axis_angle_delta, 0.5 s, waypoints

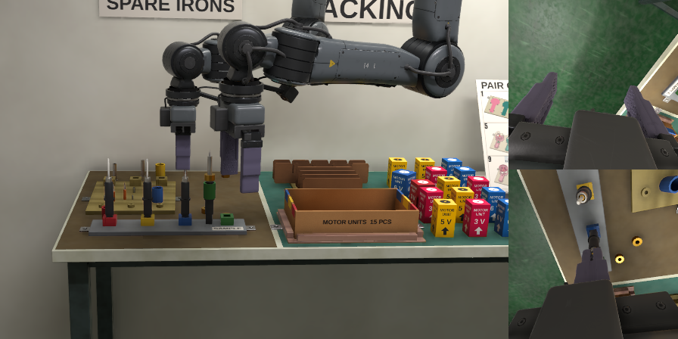R 398 -73 141, 1 1 -100, -24 -97 -1, 2. L 385 253 205, 0 0 -100, 0 -100 0, 94. Base. Camera 736 1310 528, -32 -91 -27, -94 33 3

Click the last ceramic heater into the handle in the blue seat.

right position: 0.0 0.1 0.6; rotation: -0.59 0.45 0.67 0.7; gripper: 0.0
left position: -0.1 0.0 0.1; rotation: 0.16 0.98 0.10 0.1
base: 0.0 0.0 0.0
